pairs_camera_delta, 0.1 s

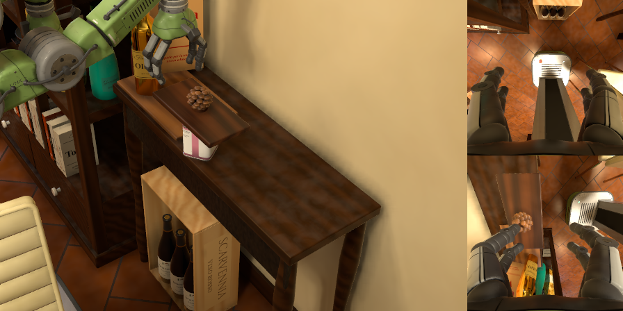R -127 -193 1430, -3 76 65, -80 37 -47, 78, tips 19 -47 146, 18 47 147, -18 47 147, -18 -47 147. L -426 -202 1509, -3 76 65, 59 53 -60, 126, tips 18 74 147, 18 -74 147, -18 -74 147, -18 74 147. Camera 1057, 3 -76 -65

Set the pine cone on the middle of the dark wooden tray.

R: position x=+0 y=+0 z=+0 grip=+1 thumb thumb_x=+0 thumb_y=+0 thumb_z=+0 index index_x=+0 index_y=+0 index_z=+0 middle middle_x=+0 middle_y=+0 middle_z=+0 ring ring_x=+0 ring_y=+0 ring_z=+0 | L: position x=+0 y=+0 z=+0 rotation rx=+0.1 ry=+0.1 rz=-0.1
